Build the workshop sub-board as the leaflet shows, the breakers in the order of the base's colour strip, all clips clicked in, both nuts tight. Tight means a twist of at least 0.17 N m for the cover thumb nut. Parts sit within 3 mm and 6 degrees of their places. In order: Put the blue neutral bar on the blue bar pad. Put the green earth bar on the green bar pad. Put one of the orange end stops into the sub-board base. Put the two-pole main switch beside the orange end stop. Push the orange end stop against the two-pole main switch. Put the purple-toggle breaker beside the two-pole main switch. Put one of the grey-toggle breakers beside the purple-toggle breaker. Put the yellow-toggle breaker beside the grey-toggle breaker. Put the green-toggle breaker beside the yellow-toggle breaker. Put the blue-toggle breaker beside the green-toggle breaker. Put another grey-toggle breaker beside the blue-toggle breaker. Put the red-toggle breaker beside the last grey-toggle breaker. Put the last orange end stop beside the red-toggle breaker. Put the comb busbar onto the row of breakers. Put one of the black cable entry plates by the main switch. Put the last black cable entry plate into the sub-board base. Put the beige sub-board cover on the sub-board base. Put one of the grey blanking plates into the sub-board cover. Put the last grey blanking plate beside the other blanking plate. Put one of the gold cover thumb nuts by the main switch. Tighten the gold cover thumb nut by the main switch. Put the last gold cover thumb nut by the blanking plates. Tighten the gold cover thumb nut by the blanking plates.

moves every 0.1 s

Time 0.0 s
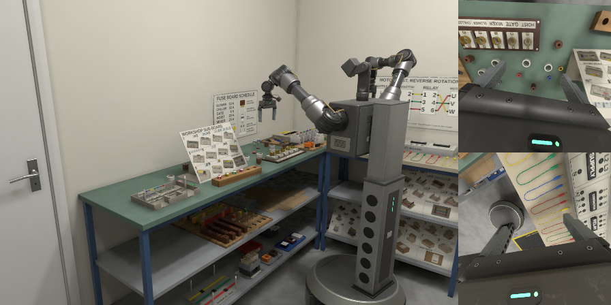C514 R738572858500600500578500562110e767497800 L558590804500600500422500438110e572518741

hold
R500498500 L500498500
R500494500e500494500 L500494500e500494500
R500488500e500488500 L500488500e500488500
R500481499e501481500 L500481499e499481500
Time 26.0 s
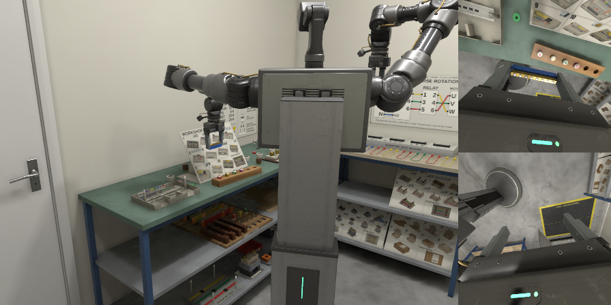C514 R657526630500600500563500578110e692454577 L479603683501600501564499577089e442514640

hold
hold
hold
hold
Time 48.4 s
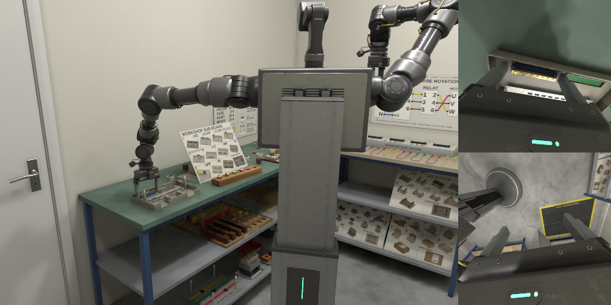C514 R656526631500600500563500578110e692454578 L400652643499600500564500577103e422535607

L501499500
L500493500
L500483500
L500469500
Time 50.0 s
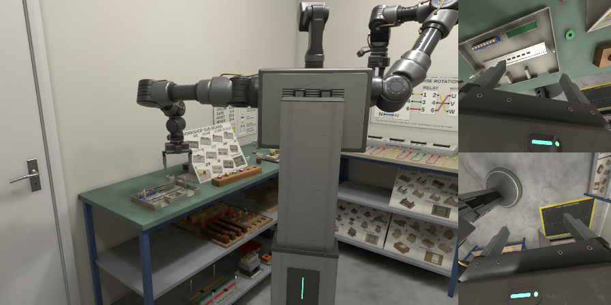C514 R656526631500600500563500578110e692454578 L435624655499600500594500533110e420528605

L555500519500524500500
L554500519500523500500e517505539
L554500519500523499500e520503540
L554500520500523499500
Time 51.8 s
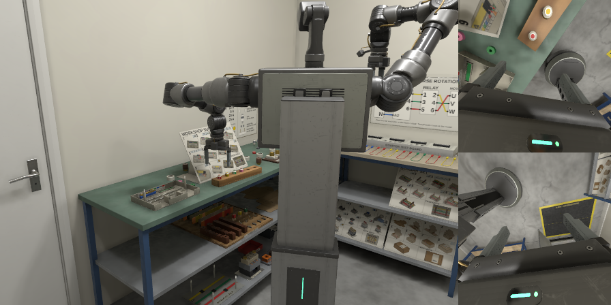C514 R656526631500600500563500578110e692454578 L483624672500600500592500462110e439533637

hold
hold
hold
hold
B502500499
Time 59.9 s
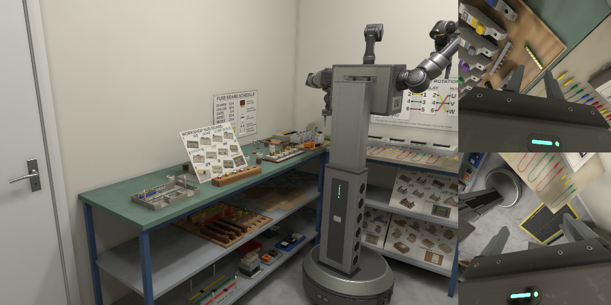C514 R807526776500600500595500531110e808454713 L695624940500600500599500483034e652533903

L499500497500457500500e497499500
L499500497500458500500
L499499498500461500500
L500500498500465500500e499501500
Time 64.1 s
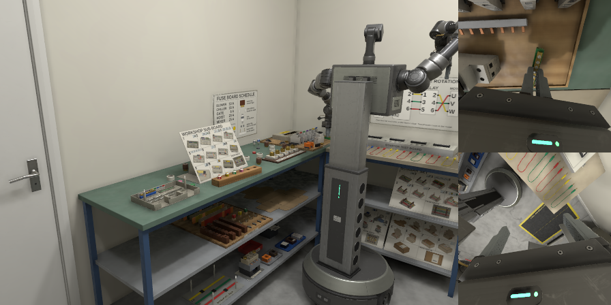C514 R807526777500600500595500531110e808454713 L695645939500600500582500557007e657546901

L500457499
L499447500
L498446497500498500500
L490455486500490500500e473470502
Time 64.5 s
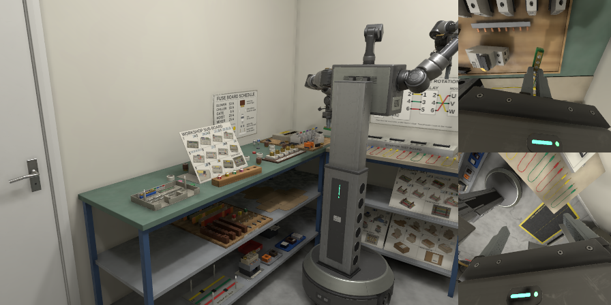C514 R807526776500600500595500531110e808454713 L694626938500600501581499559007e651535903

L481469473499481500500e463477499
L472485462499473500500e455487495
L467495456499469500500
L465500453499466500500
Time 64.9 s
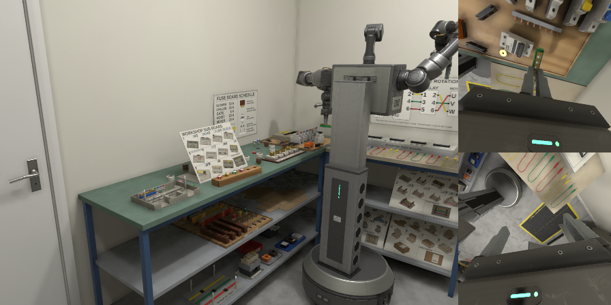C514 R807526776500600500595500531110e808454713 L683620923500600501554499584007e634529901

L465501453499466500500
L466500454499466500500
L466501454499467500500
L467500454499467500500
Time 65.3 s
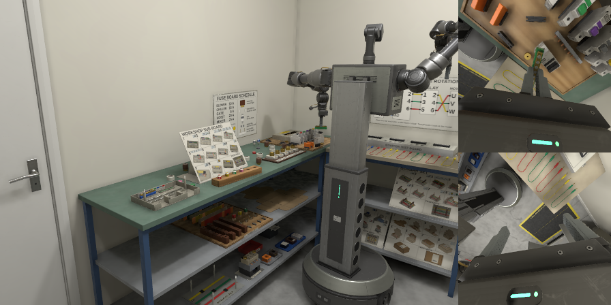C514 R807526776500600500595500531110e808454713 L670620905500600500512500599007e616530896

L467501455499468500500
L472500461500472500500
L477500468500477500500
L484500478499484500500
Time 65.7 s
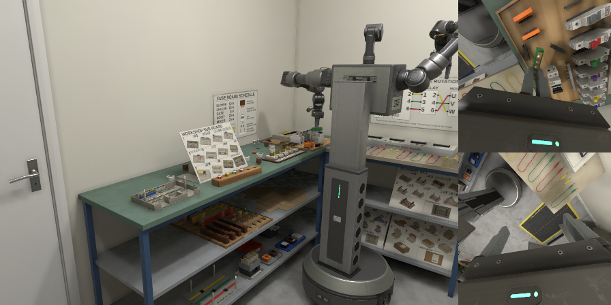C514 R807526776500600500595500531110e808454713 L659620891500600501476499597007e604529889

L490500486499490500500
L496500494
hold
hold
hold
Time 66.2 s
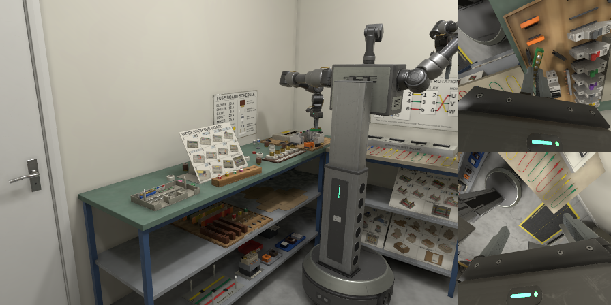C514 R807526776500600500595500531110e808454713 L657620888500600500470500595007e601529888

B497500501
B492500503
B486500506
B480500509
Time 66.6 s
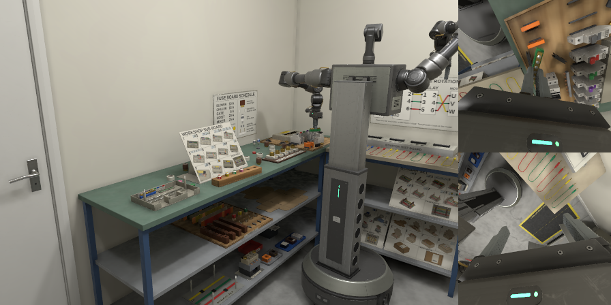C514 R806526776499600500595501532110e806454712 L655620887500600500470500595007e598529885

B473500511
B468500513
L499500498500499500500 B462499515
L499500499 B457499518
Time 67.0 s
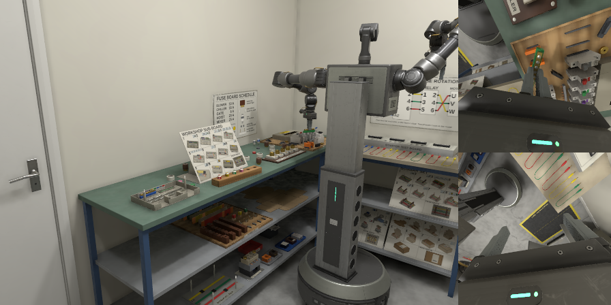C514 R795526771500600500594500535110e799454707 L640620876500600500466500594007e585529873

B452499519
B448499520
Re502503501 B443499522
L499499498 B439499524
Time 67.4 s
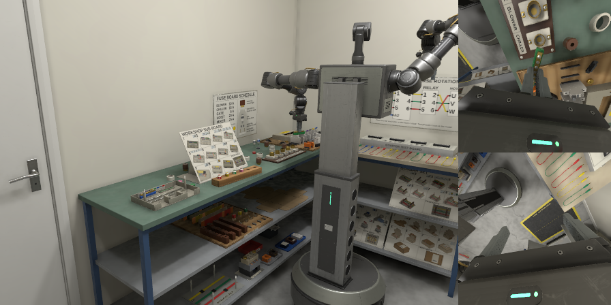C514 R779526762500600500591500541110e786454699 L618620858500600500460500592007e563529851

B435499526
B432498528
R499500499 L499499499 B429498529
B427498530
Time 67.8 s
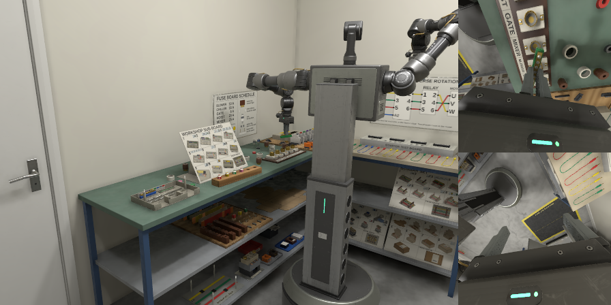C514 R758526750500600500588500548110e771455687 L590620832500600500453500588007e536529821

B425498529
B423498531
B423498530
B421497532
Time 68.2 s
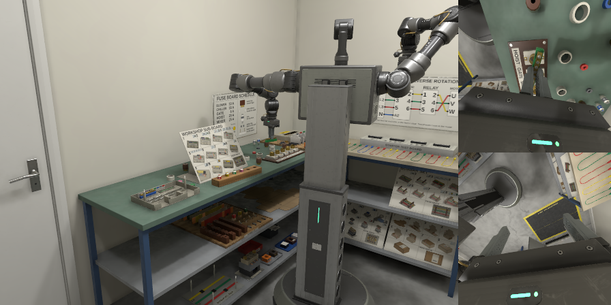C514 R736526733500600500583500555110e755454672 L562620800500600500445500584007e508529784

B423497531
B423498530
R501500501 B423498528
B425498530
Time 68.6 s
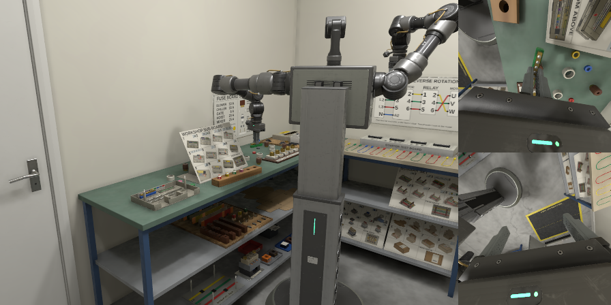C514 R715526714500600500578500563110e739454655 L536620766500600500438500578007e484529745

B427498530
B429498528
B432498527
B436498526
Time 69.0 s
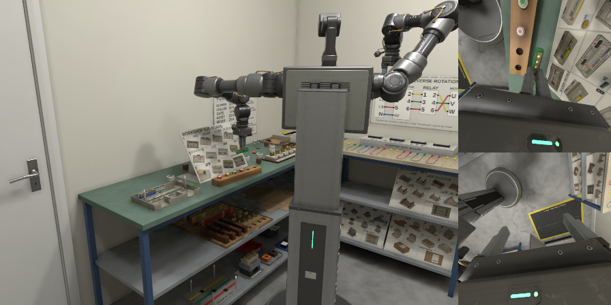C514 R698526695500600500572500569110e727454638 L514620731500600500431500573007e464529706

B439498524
B443498522
B447499520
B452499517
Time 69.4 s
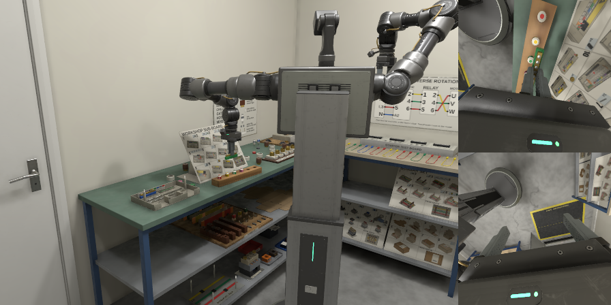C514 R685526678500600500567500574110e717454624 L499620702500600500427500568007e451529674

R502501500 L502500502 B456499517
B462499516
R501501502 L501500502 B467499512
B473499509
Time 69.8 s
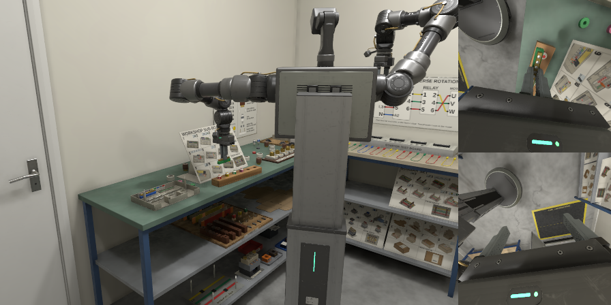C514 R677526666500600500564500577110e712455614 L490620682500600500424500565007e443529652

B479499507
B485499505
B491499504
hold
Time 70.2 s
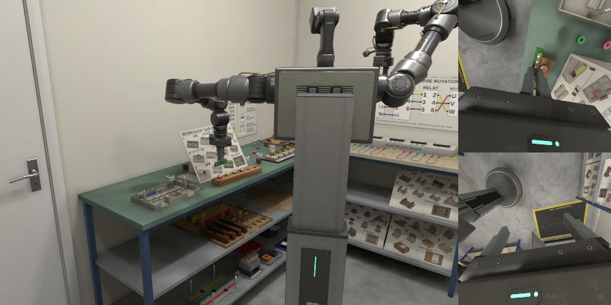C514 R674526661500600500563500578110e710455609 L487620674500600500423500563007e441529643

hold
hold
hold
hold
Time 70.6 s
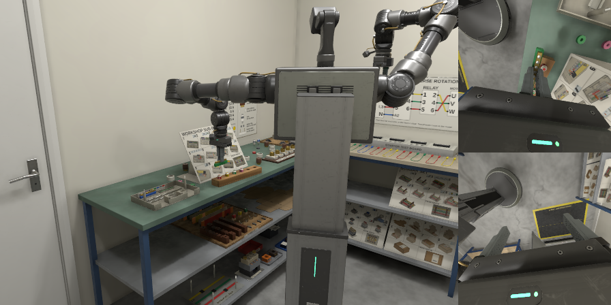C514 R674526662500600500563500578110e710455609 L487620674500600500423500563007e441529643

R500499498
hold
hold
hold
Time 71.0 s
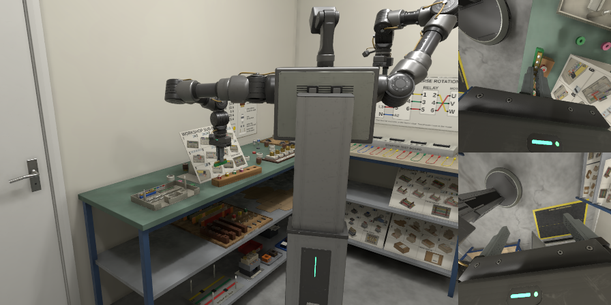C514 R674526661500600500563500578110e709454609 L487620674500600500422500563007e440529643

L492500498 B500500500
L482500496
L466499492
L454499490
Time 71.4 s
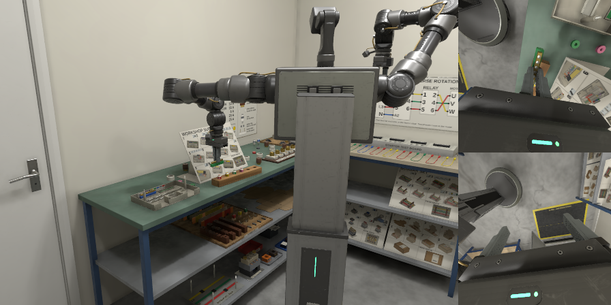C514 R674526662500600500563500578110e710455609 L480620673500600500423500563007e438528637

L447500488
L446500488
L446500488
L446499489
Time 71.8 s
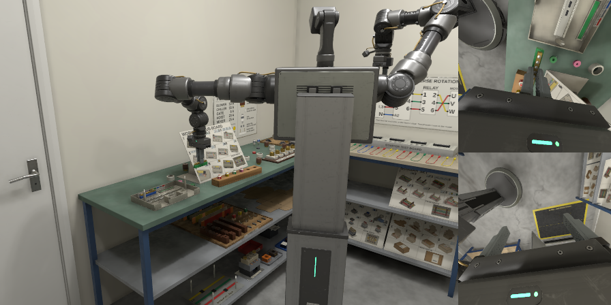C514 R674526662500600500563500578110e710455609 L459620668500600500423501563007e434524620

L446499488e497495472
L445500488e497497474
L447500488
L447500488
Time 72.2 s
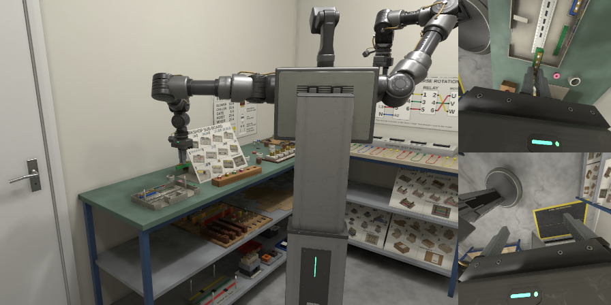C514 R674526662500600500563500578110e710454609 L438620663501600500423500563007e433522610

L450500489500499501500
L456500490
L468499493
L480499495
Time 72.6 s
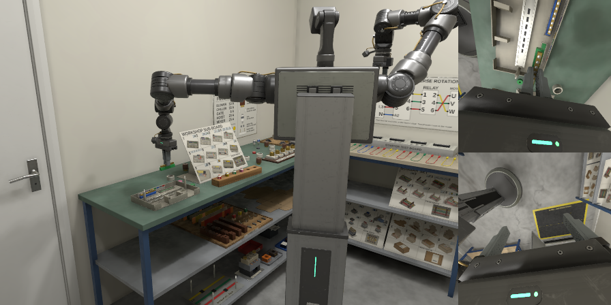C514 R674526662500600500563500578110e710454609 L420620660500600500422500563007e433520608

L491499498
hold
hold
hold
hold
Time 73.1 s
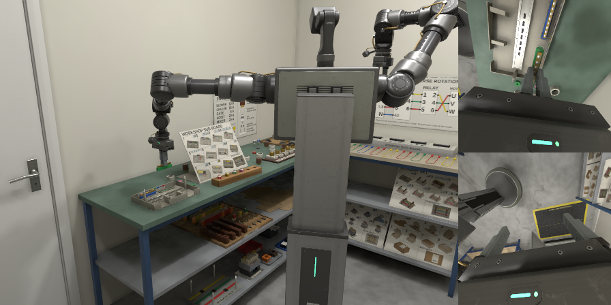C514 R674526662500600500563500578110e710454609 L418620659500600500422500563007e433520608

hold
L500504506500501499500
L500511512
L501524516
L501535516499501500500
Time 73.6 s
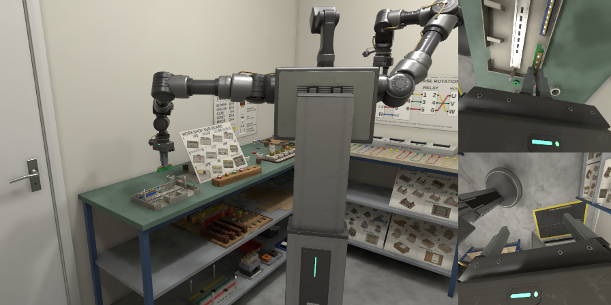C514 R674526661500600500563500578110e710454609 L418624663501600500423501563007e433522614

L500541510
L500542504
L500536499
L500528499
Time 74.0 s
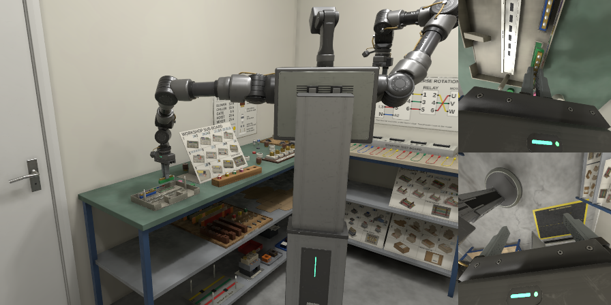C514 R674526662500600500563500578110e710454609 L418641666501600499423502564007e435527625

L500520499
L501514500
L501507500
hold
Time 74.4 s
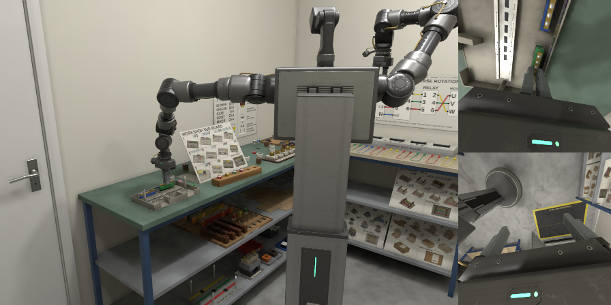C514 R674526662500600500563500578110e710454609 L418647665501600499423501564007e436530629

hold
hold
L500499500
hold
hold
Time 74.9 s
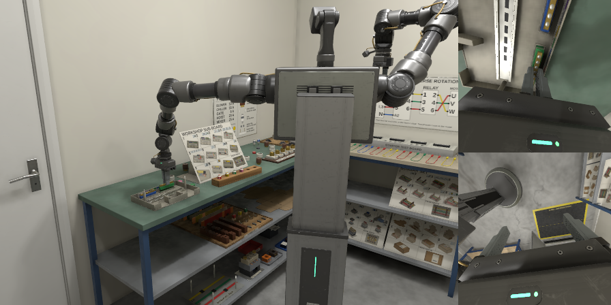C514 R674526662500600500563500578110e710454609 L418647665501600499423501564007e436530629

L500504500501501500500
L499508499
L499512499
L500513500
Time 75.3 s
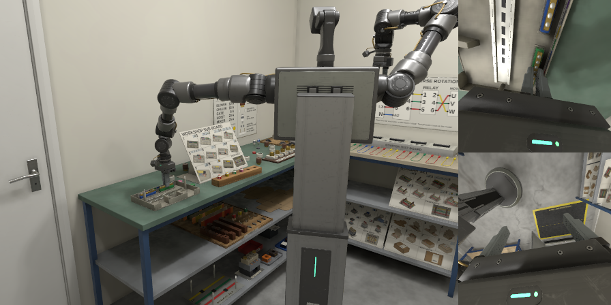C514 R674526662500600500563500578110e710454609 L418650665501600500423501564007e436531631

L500514500
L500516500
L500517500
hold
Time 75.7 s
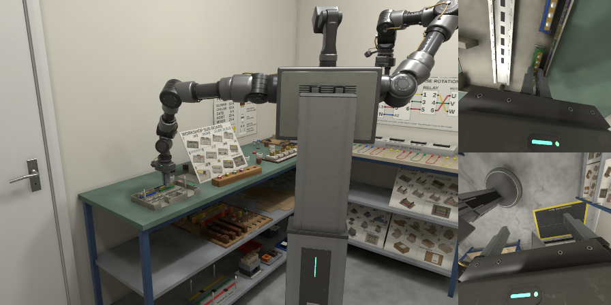C514 R676526661499600500563500578110e710454609 L418650665499600501423499564007e437532632

hold
hold
hold
L500511500
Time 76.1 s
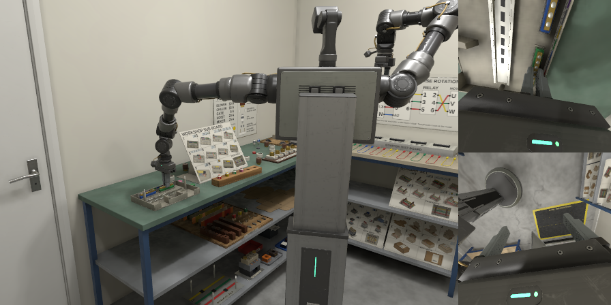C514 R675526661499600500563500578110e710455609 L418650665500600501423499564007e437532632

L500506500
L500502500
L500498500
hold
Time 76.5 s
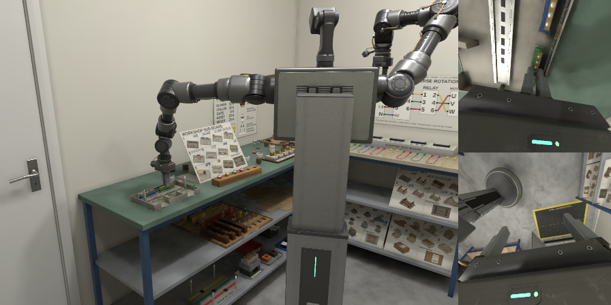C514 R673526662500600500563500578110e709455609 L418650665501600500423500564007e436531630

L500497500
hold
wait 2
L500499500500500500510
L500498501500500500509
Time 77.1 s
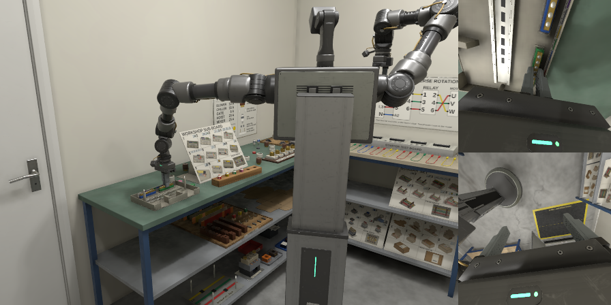C514 R673526662500600500563500578110e709454609 L418650665501600500423500564007e436531630

L500491501
L501481500
L500467499
L501456499500500500540
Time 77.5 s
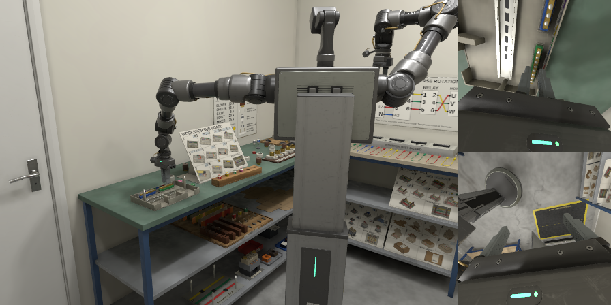C514 R674526662500600500563500578110e710454609 L418643666500600500423500564016e435528626

L506449500500500500540e494486468
L515450502500499500540
L532466505500497500537
L548484507499496500500
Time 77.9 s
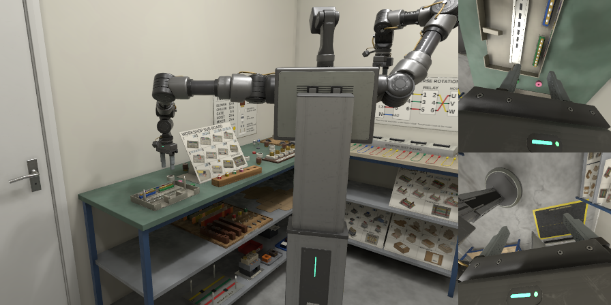C514 R674526661500600500563500578110e709454609 L423625666500600501422499563061e433523615

L558497511499495500500
L558500514499495500500
L557501518500494500500
L555501523500494500500
